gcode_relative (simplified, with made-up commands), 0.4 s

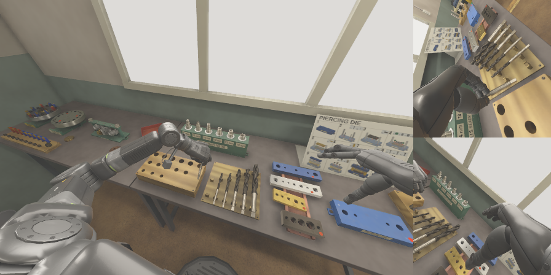R 386 -208 314, 24 29 -93, 81 46 36, 96, tips 15 -12 123, 21 106 124, 4 106 125, -13 107 122, -28 104 102. L 440 199 126, 33 6 -94, -17 99 0, 2, tips 15 -37 124, 24 -54 126, 6 -55 125, -9 -41 57, -21 -40 52. Base. Head 21 41. Camera 70 31 626, 70 28 -65, 36 -93 0

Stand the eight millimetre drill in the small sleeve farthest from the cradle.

T2 G91 G1 X34.0 Y43.5 Z33.3 A5.7 B-14.2 C4.8 S0.0
T2 M100 (ring) -0.5 -2.3 -1.1
T2 M100 (little) -0.4 -0.9 -0.7
